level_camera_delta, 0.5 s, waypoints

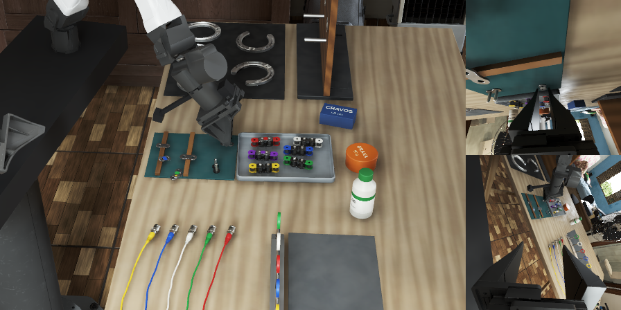R -362 809 1118, 78 52 35, 63 -61 -49, 75. L -15 986 1342, 63 77 -7, 14 -3 99, 18. Camera 1004, 0 61 79, 100 0 0

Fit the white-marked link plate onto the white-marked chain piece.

R500500500 L492491503496500490503
